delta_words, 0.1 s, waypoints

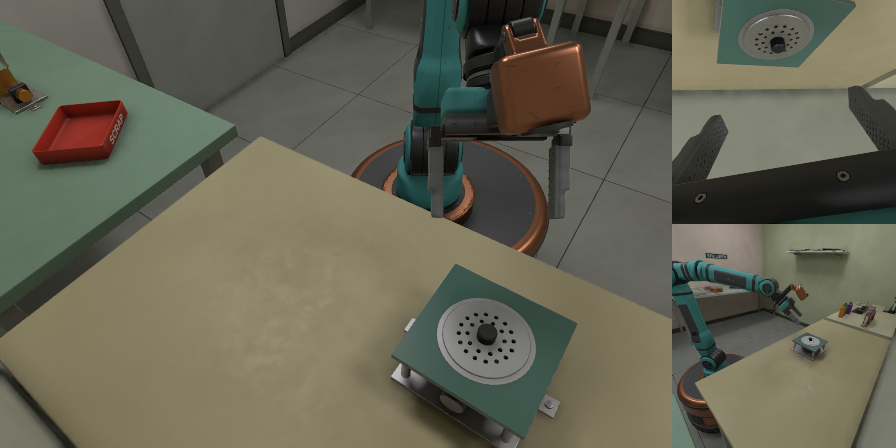R 142 361 339, -6 66 -75, 100 0 -8, 110. Camera 559, -5 74 67, 100 7 0

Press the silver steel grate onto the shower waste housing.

done
